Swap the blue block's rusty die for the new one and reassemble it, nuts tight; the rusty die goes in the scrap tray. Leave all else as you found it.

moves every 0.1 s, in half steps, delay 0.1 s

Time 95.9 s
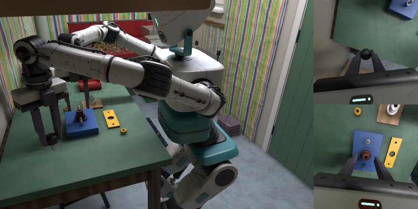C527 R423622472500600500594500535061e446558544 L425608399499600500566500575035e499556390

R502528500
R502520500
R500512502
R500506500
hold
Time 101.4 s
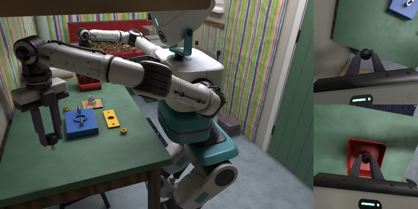C527 R407635578500600500594500535027e470580616 L425608399499600500566500575035e499556390

hold
R500500500500500500519
hold
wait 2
R502496500
R502490500
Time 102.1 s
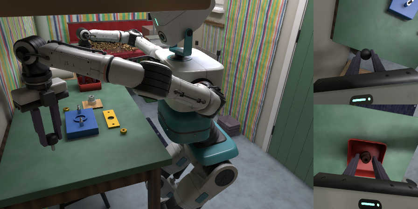C527 R407634578500600500594500535046e470580616 L425608399499600500566500575035e499556390

R500478500
R500468500
R504462484e499480494
R513464457
R519470428
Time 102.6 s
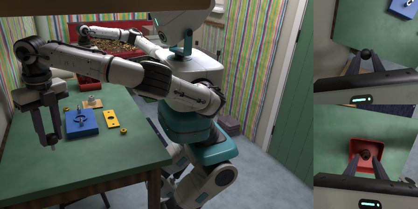C527 R408627576500600500594500535046e469576614 L425608399499600500566500575035e499556390

R527478405
R531484391
R532488388e470466459
R532494388e469464453
R532496388e468468448
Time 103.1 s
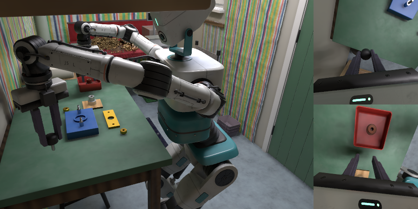C527 R416622548500600501594500535046e461568604 L425608399499600500566500575035e499556390

R531502393
R527508403
R523514421
R517520444
R509518469
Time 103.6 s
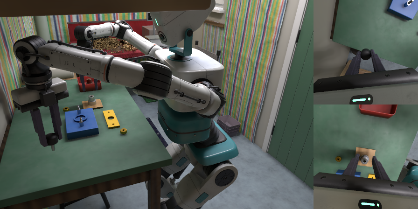C527 R423624523500600501594499535046e453564590 L425608399499600500566500575035e499556390

R502508488
R500502498
hold
hold
R500512500
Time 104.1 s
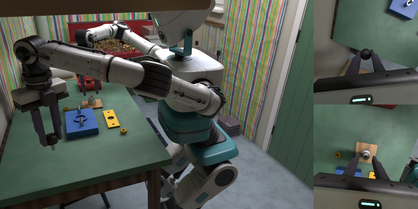C527 R424626520500600500594500535046e452564589 L425608399499600500566500575035e499556390

R500522500
R500528500
R500528500e499504504
R500522502
R500514500
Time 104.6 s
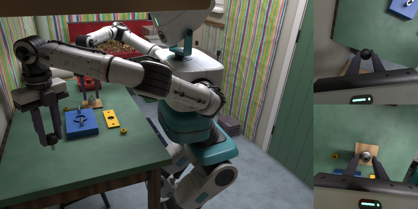C527 R424632520500600500594500535046e452566590 L425608399499600500566500575035e499556390

hold
hold
hold
R502500500500500500470
hold
hold
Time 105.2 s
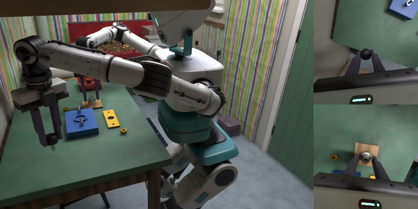C527 R424633520500600500594500535046e451566590 L425608399499600500566500575035e499556390

hold
hold
hold
R500494500
R500484500
R499470492
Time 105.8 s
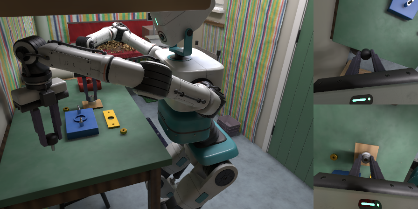C527 R424632520500600500594500534027e452566590 L425608399499600500566500575035e499556390

R499460478
R499452455500502502500
R498444433500504502500
R499442417500504500500
R499448405500504500500e490464407
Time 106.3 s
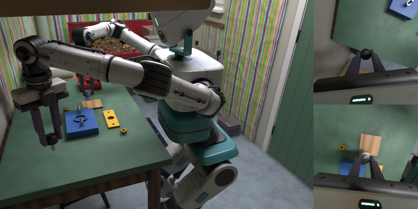C527 R424619506500600500595500532027e449559576 L425608399499600500566500575035e499556390

R498456398e495468402
R498464394498504502500e498478398
R498482398498504502500
R498508407500504502500
R499528429500504502500
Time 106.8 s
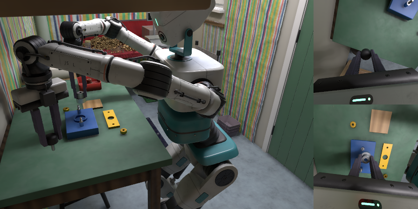C527 R423613478500600501596500529027e448555548 L425608399499600500566500575035e499556390

R500542462498504500500
R500542488498504500500
R498532498
R500520500500504500500
R500514502
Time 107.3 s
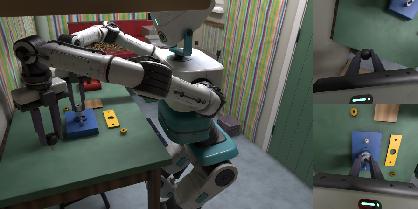C527 R423622472500600500597500526027e446559544 L425608399499600500566500575035e499556390

R500506502
hold
R500498500
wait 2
R502506500500490500500
R502512500500478500500
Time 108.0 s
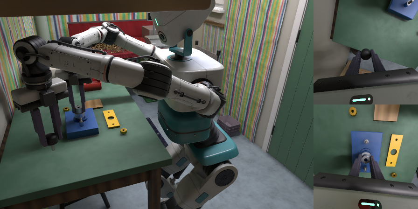C527 R423624472500600500597500526027e446560544 L425608399499600500566500575035e499556390

R500510500500472500500
R500506500500474500500
R500502500500484500500
hold
hold
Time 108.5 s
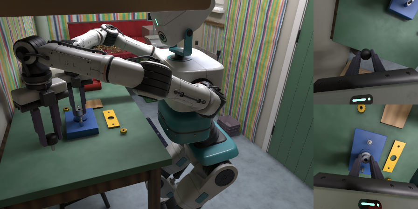C527 R423626472500600500590500545027e445561544 L425608399499600500566500575035e499556390

R502502500
R502506500
R500506500
hold
hold
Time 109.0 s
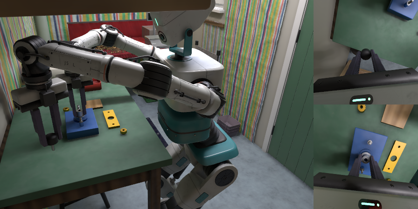C527 R423627472500600500590500544027e444562544 L425608399499600500566500575035e499556390

R500500500500500500539
hold
hold
hold
hold
hold
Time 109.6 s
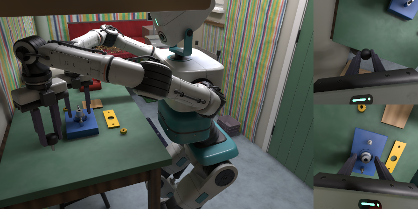C527 R423627472500600500590500544066e444562544 L425608399499600500566500575035e499556390

hold
R500494500
R500484500
R500472500
R504464501e510480500
R515456506500502500500e513472508
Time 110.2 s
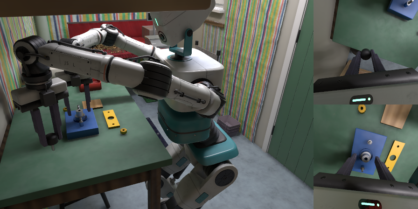C527 R423623472500600500590500544066e446559544 L425608399499600500566500575035e499556390

R528458514500504500500
R555482527500504500500
R575514536500506500500
R581538539500508500500
R577552536500508500500
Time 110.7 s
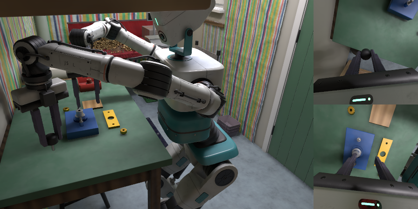C527 R437619479499600500591501540066e447555555 L425608399499600500566500575035e499556390

R566558531500506498500e501502533
R555556525500506498500
R538546518500506498500
R522536512500504498500
R511522506
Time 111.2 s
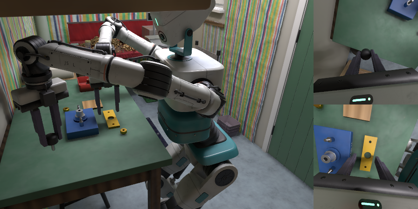C527 R451633486499600500594501535066e447556560 L425608399499600500566500575035e499556390

hold
hold
hold
R498516498
R498530498500502500500
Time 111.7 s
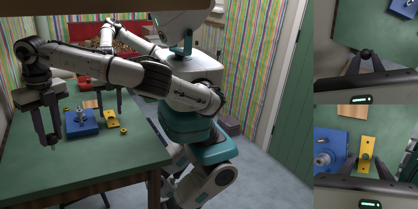C527 R452636486500600500594500535066e446557560 L425608399499600500566500575035e499556390

R500530500
R500520500
hold
hold
R500500500
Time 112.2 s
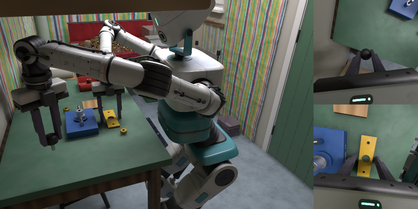C527 R452641486500600500594500534066e445559559 L425608399499600500566500575035e499556390

hold
R500500500500500500470
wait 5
R500498500
R500488500
R500472500
